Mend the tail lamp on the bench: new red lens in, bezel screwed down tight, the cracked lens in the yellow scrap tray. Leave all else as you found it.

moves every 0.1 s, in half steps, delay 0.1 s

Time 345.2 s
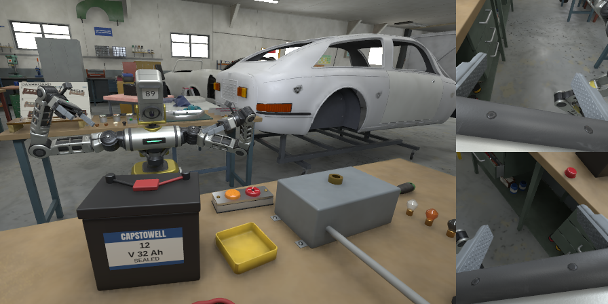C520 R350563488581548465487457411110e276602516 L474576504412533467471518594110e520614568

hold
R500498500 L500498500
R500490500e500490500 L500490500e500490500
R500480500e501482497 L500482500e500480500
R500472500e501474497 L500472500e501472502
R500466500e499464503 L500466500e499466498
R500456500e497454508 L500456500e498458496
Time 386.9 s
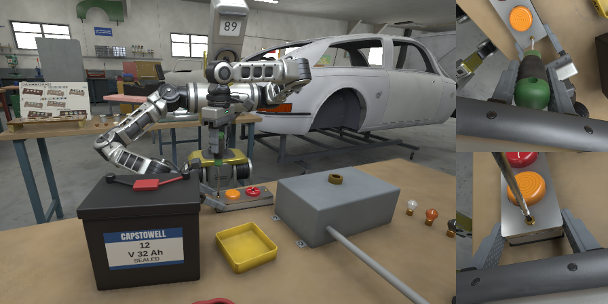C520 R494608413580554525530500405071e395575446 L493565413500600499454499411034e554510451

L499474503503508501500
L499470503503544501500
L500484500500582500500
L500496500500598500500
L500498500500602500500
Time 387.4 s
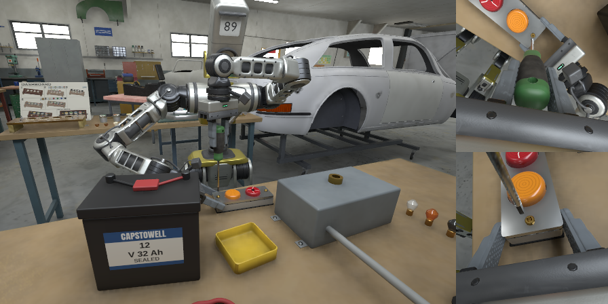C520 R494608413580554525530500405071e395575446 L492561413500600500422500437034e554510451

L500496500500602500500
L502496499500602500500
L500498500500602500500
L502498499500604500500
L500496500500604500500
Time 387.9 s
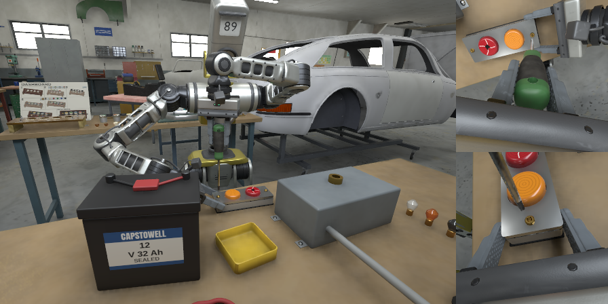C520 R494608413580554525530500405071e395575446 L493560413500600500404500528034e554513449

L502498499500602500500
L501498497500602500500
L501498497500604500500
L499498498500604500500
L499500498500602500500
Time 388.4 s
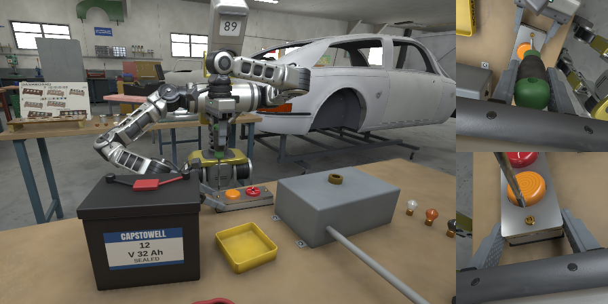C520 R494608413580554525530500405071e395575446 L493559413501600500469500595034e554516449

L499500498500602500500
L499500498500604500500
L501502497500604500500
L499502498500602500500
L499500498500602500500
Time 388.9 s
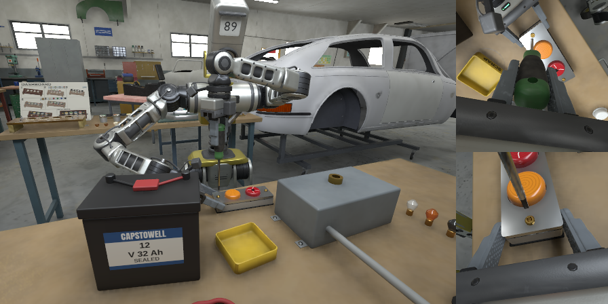C520 R494608413580554525530500405071e395575446 L493559412500600499561500580034e554519448

L499502498500604500500
L499502498500604500500
L499502498500602500500
L499502498500602500500
L499504498500596500500
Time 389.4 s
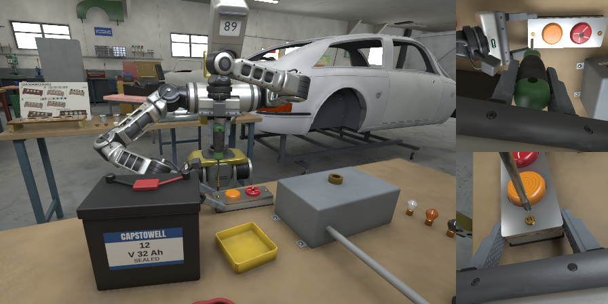C520 R494608413580554525530500405071e395575446 L492560412499600499600501495034e554521447

L500502500499560498500
L500502500499522498500
L500500500500504500500
hold
L500502500
L502514504
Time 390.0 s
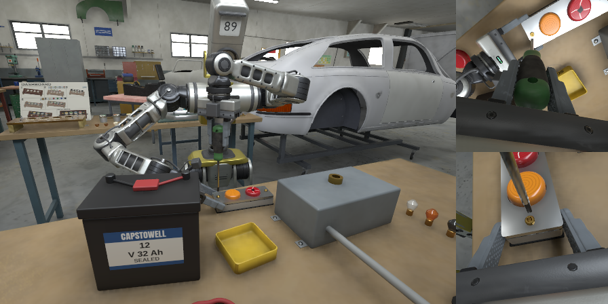C520 R494608413580554525530500405071e395575446 L492560412500600499591500460034e553522447

L503526507
L502526505
L501518502
L500516500
L500516500500494500500
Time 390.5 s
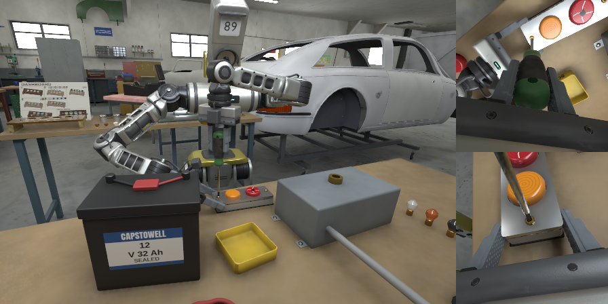C520 R494608413580554525530500405071e395575446 L493565413499600500592500460034e555525447

L500516500500458500500
L500516500500418500500
L502516499500398500500
L502516499503394501500
L502516499503394501500
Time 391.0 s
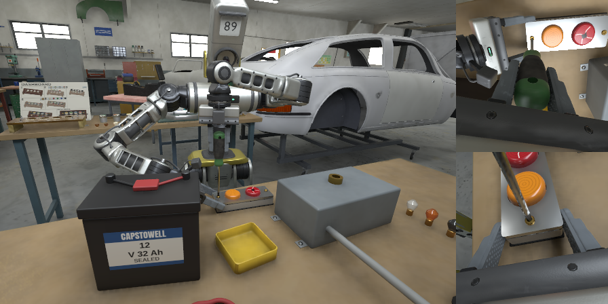C520 R494608413580554525530500405071e395575446 L493565413500600499600500509034e555524447

L502516499502394499500
L503516501502394499500
L503516501502400499500
L503516501501438497500
L501516502501478497500
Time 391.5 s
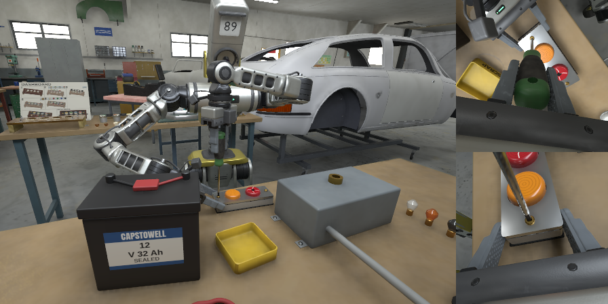C520 R494608413580554525530500405071e395575446 L493565413499600499549501587034e556523447

hold
L502516499
L502516499504492498500
L503516501502456499500
L503516501502416499500
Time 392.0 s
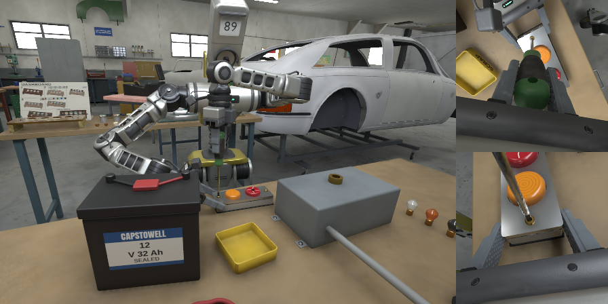C520 R494608413580554525530500405071e395575446 L493565413500600499539501592034e556523447

L503516501504398498500
L501516502504396498500e496490502
L499516503503394497500
L501516502504394498500
L501516502504394498500
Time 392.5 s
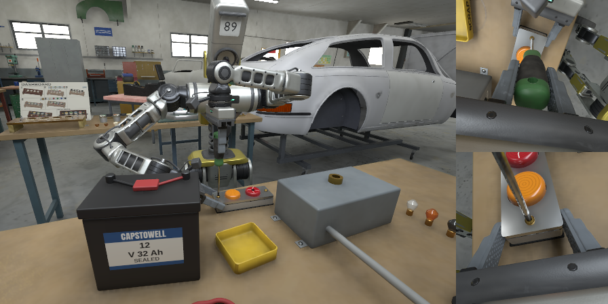C520 R494608413580554525530500405071e395575446 L493565413500600499453501588034e555520448

L501516502504394498500
L499516503504394498500
L499516503504394498500
L499516503504396500500
L501516502504396500500
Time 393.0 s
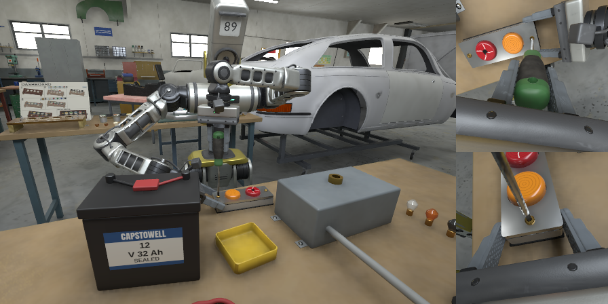C520 R494608413580554525530500405071e395575446 L492565413500600499401500510034e555517449

L499516503504394500500
L499516503503394501500
L499516503503394501500
L498516501503402501500
L498516501504438500500
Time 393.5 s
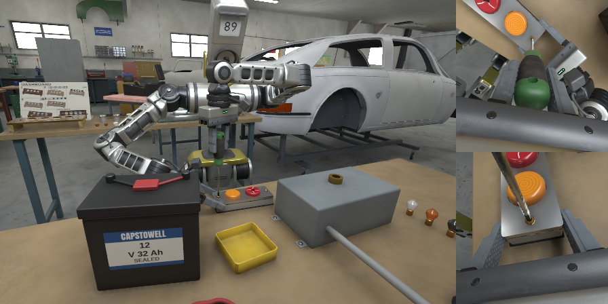C520 R494608413580554525530500405071e395575446 L493565413500600499436499423034e555514450

hold
L499516503503496501500
hold
hold
L499494503
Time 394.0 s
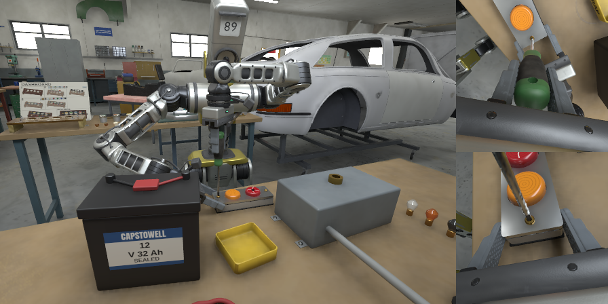C520 R494608413580554525530500405071e395575446 L493565413500600499459500409034e554513450

L499476503503508501500
L499472503503544501500
L501484502500582500500
L500494500500600500500
L500496500500604500500
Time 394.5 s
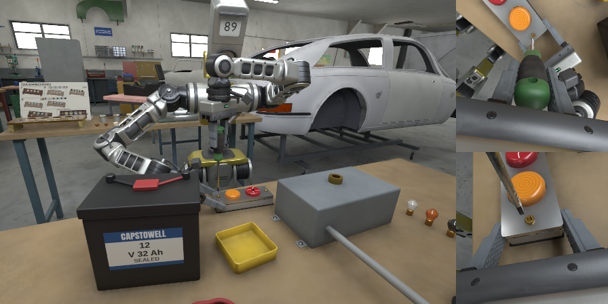C520 R494608413580554525530500405071e395575446 L492561413500600501433500426034e554512450

L500496500500604500500
L500498500500604500500
L500498500500604500500
L502496499500604500500
L502496499500604500500
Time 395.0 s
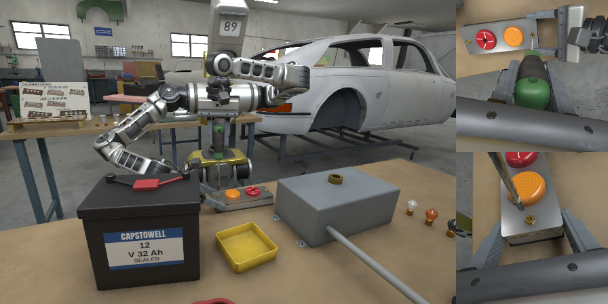C520 R494608413580554525530500405071e395575446 L493560413501600501401500514034e554515449

L499498498500604500500
L499500498500606500500
L501498497500606500500
L502498499500604500500
L501500497500604500500
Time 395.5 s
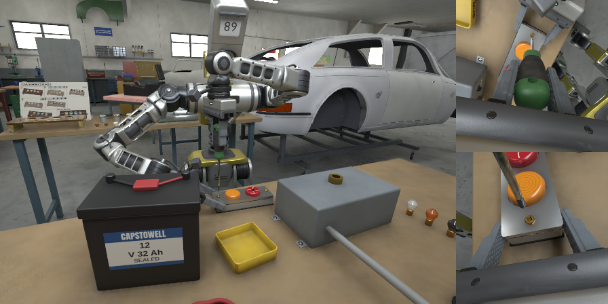C520 R494608413580554525530500405071e395575446 L493559413501600500458501591034e554518448

L501500497500604500500
L499500498500604500500
L499500498500606500500
L499502498500606500500
L499502498500604500500
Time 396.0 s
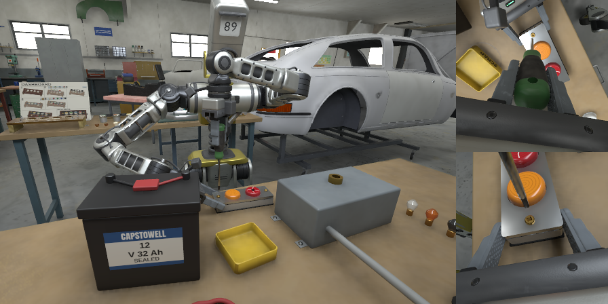C520 R494608413580554525530500405071e395575446 L493559412500600499552501586034e554520448

L499502498500604500500e498490501
L499502498500604500500
L499502498500604500500
L499504498500604500500
L497504499500598500500
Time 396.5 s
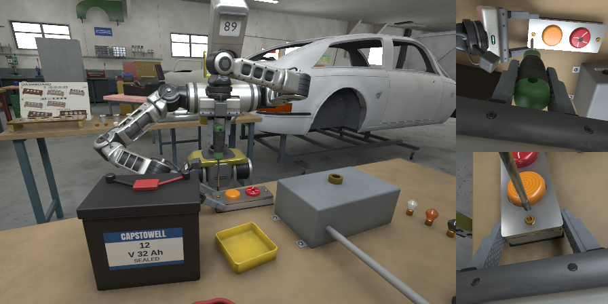C520 R494608413580554525530500405071e395575446 L493560412499600499600501505034e554520448

L498502501500562500500
L500500500
hold
L500500500500500500500
L500502500
L502514504
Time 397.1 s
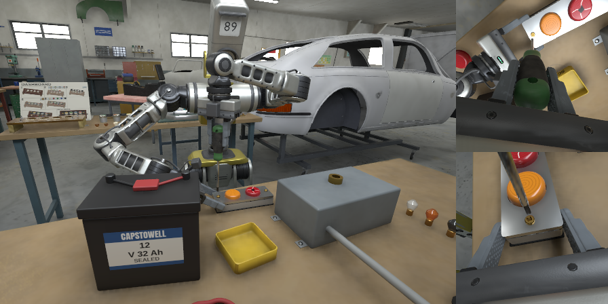C520 R494608413580554525530500405071e395575446 L492560412499600500591501459034e554521447

L505526506
L502526505
L501518502
L500516500
L500516500500494500500
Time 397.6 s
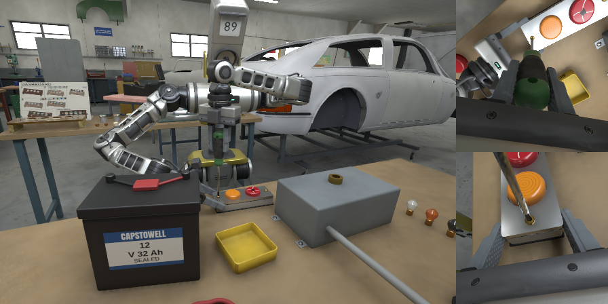C520 R494608413580554525530500405071e395575446 L493565413499600500591501459034e555524447

L500518500500458500500
L501518497502418499500
L501518497502398499500
L502518499500394500500
L503518501500394500500
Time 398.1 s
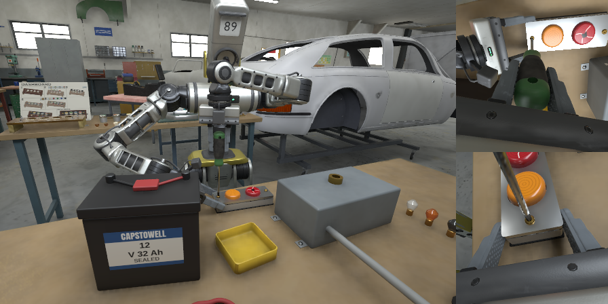C520 R494608413580554525530500405071e395575446 L493565413499600499600501508034e555523447

L502518499502394499500
L502518499502394499500e501492502
L503518501502402499500
L503518501502438499500
L503518501501476497500
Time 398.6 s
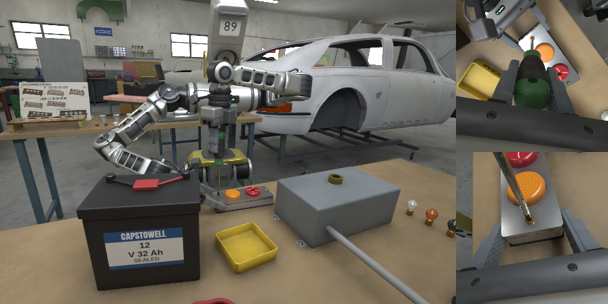C520 R494608413580554525530500405071e395575446 L493565413499600499551502586034e556520448

hold
hold
L502518499504456498500
L503518501504412498500
L501518502503396497500
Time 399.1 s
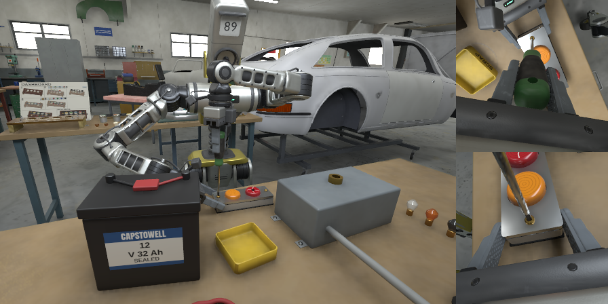C520 R494608413580554525530500405071e395575446 L493565413499600499530502595034e556520448

L501518502503396497500
L501518502504396498500
L502518504504394498500
L502518504504394498500
L501518502504394498500
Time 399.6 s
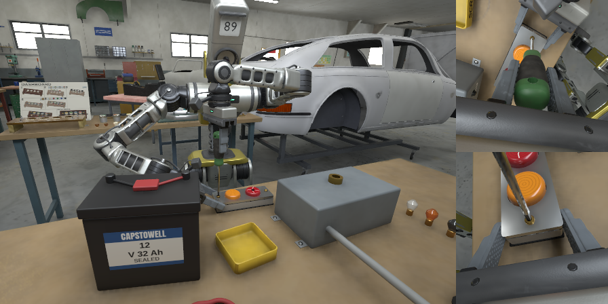C520 R494608413580554525530500405071e395575446 L493565413500600499438501578034e555517448

L501518502504394500500
L499518503504394500500
L499518503504394500500
L499518503504396500500
L499518503504396500500
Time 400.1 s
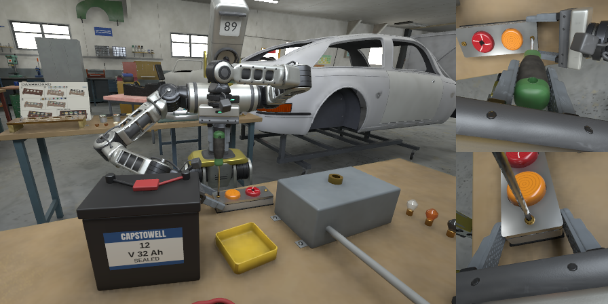C520 R494608413580554525530500405071e395575446 L493565413500600499400500492034e555514449

L498518501504394500500
L498518501504394500500
L498518501503402501500
L499518503503438501500
hold
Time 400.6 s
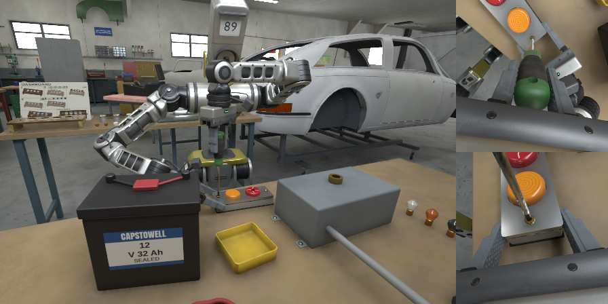C520 R494608413580554525530500405071e395575446 L493565413500600500449500414034e554511451

L498518501503496501500
hold
L498516501
L498504501502500499500
L497492499501508497500
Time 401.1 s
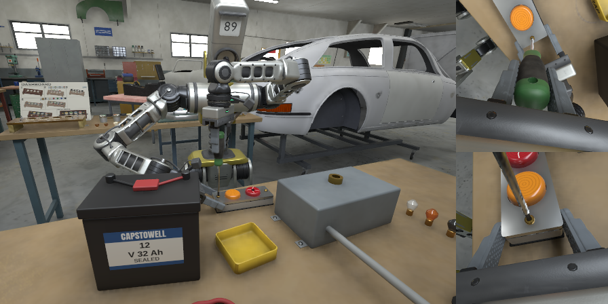C520 R494608413580554525530500405071e395575446 L493565413500600500458500409034e554510451

L499490498502548499500
L500492500500590500500
L501498502500610500500
L501500502500614500500
L501500502500612500500
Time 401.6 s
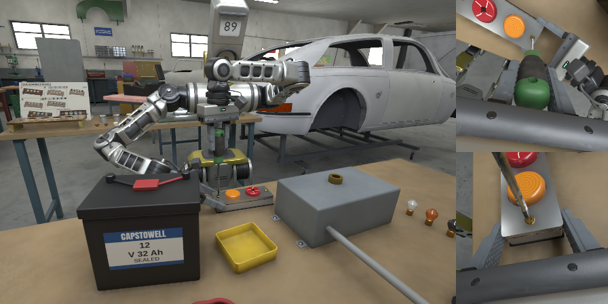C520 R494608413580554525530500405071e395575446 L492563413501600500411501455034e553512450

L500500500500612500500
L502500499500614500500
L502500499500614500500
L500500500500614500500
L500502500500614500500
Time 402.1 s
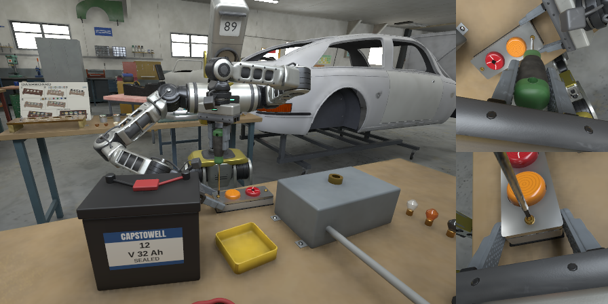C520 R494608413580554525530500405071e395575446 L493563413501600499417501556034e555516449

L502502499500614500500
L502500499500614500500
L502500499500614500500
L500500500500614500500
L500500500502614499500
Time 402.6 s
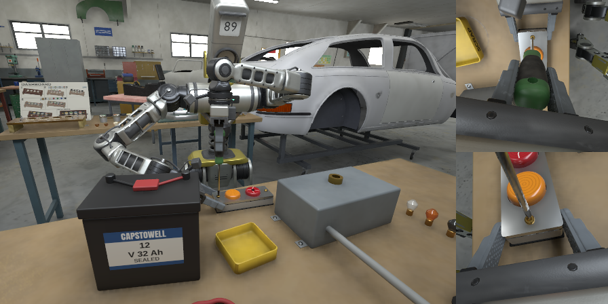C520 R494608413580554525530500405071e395575446 L493563413500600499509501600034e555519448

L499500498502614499500
L499500498500614500500
L499500498500614500500
L500500500500614500500
L500500500500614500500
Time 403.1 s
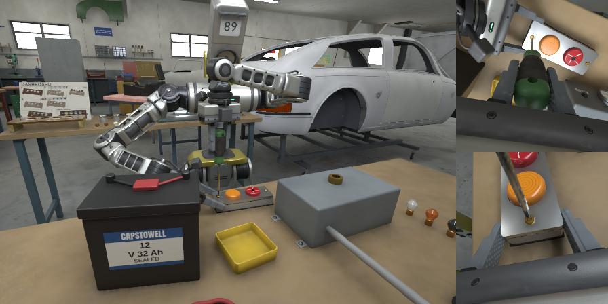C520 R494608413580554525530500405071e395575446 L493563412499600500592501539034e555522447

L500502500500614500500
L497502499502606499500
L497508499500566500500
L500514500500516500500
L502512499500456500500
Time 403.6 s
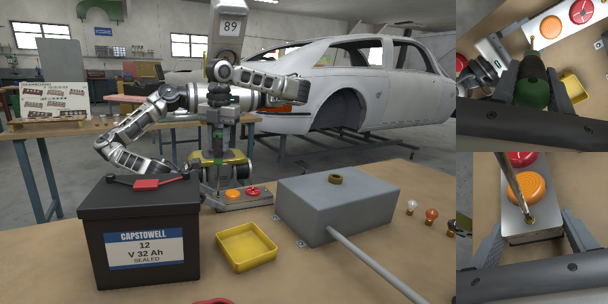C520 R494608413580554525530500405071e395575446 L493565412500600501591500460034e554524447

L502506499500410500500
L500506500500390500500
L500506500500384500500
L501506502500384500500
L503506501500384500500
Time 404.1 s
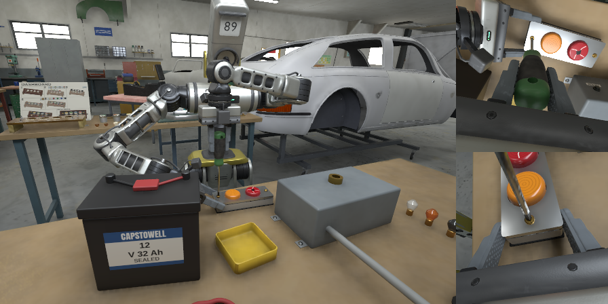C520 R494608413580554525530500405071e395575446 L493565413500600500590500543034e555523447

L500506500500384500500
L500506500500384500500
L500506500500384500500e502484504
L501506502500384500500
L500506500500384500500
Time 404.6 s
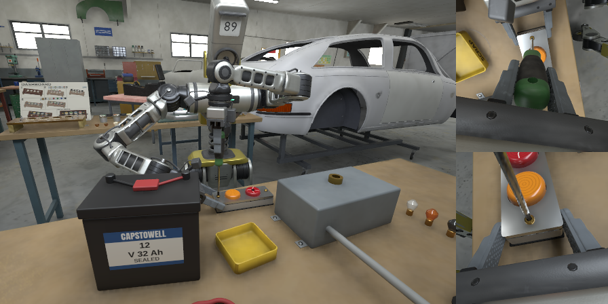C520 R494608413580554525530500405071e395575446 L493565413500600500506500600034e555521448

L500506500500384500500
L500506500500382500500
L500506500499382498500
L500506500499384498500
L500506500500384500500
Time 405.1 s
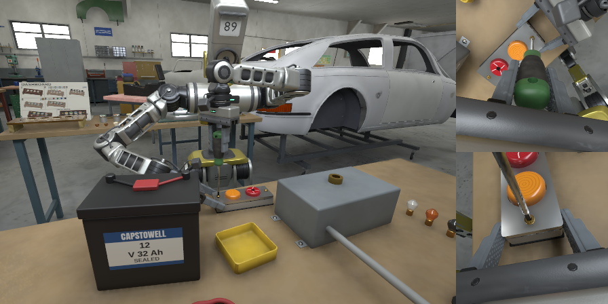C520 R494608413580554525530500405071e395575446 L493565413500600499415501553034e555517448

L500506500500384500500
L499506498500384500500
L499506498500384500500
L499506498500384500500
L499506498499384498500
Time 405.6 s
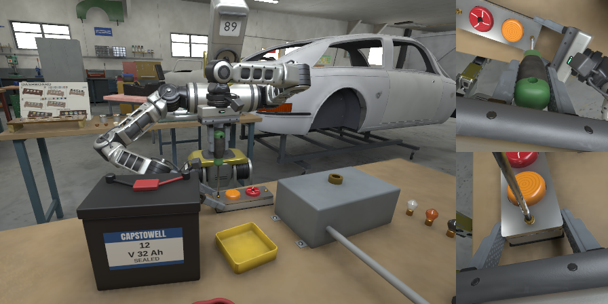C520 R494608413580554525530500405071e395575446 L492565413500600500413500451034e554514449

L499506498500392500500
L500506500500430500500
hold
hold
hold
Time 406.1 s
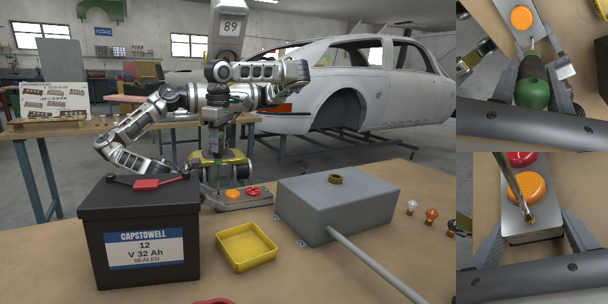C520 R494608413580554525530500405071e395575446 L492565413501600500458500409034e553511450

L500498500
L500490500502506499500
L500490500500546500500
L500496500500590500500
L503500501500610500500
L503500501500612500500
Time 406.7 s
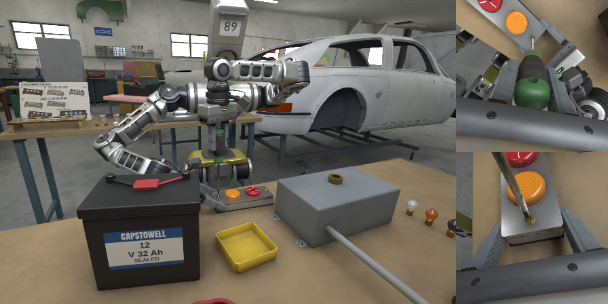C520 R494608413580554525530500405071e395575446 L492563413501600500423501436034e553512450

L501500502500614500500
L500500500500614500500
L500500500500614500500
L502500499500614500500
L502500499500614500500
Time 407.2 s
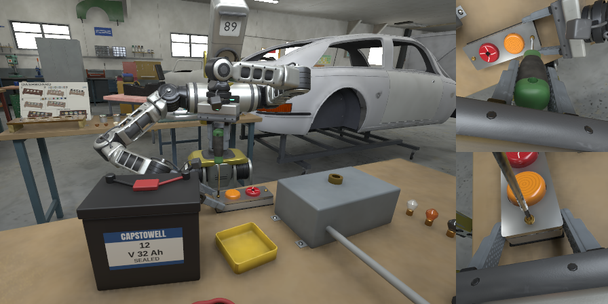C520 R494608413580554525530500405071e395575446 L493563413501600499407501537034e555516449

L500500500500614500500
L500500500500614500500
L502500499500614500500
L502500499500614500500
L501500497500614500500
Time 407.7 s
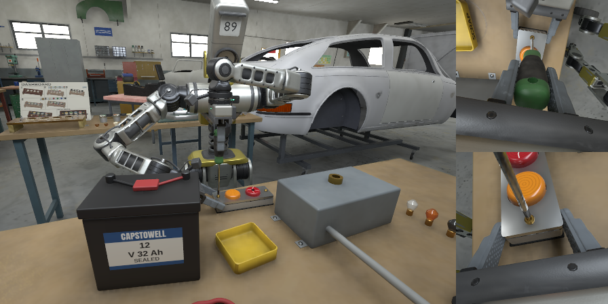C520 R494608413580554525530500405071e395575446 L493563413499600499488501599034e555519448

L499500498502614499500
L500500500502614499500
L500500500500614500500
L499500498500614500500
L499500498500614500500
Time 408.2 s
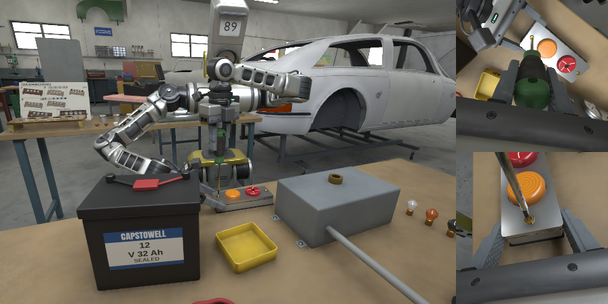C520 R494608413580554525530500405071e395575446 L493563413499600500582501558034e555522447

L499500498500614500500
L498500501500614500500
L498502501500606500500
L498510501500566500500
L500516500500516500500
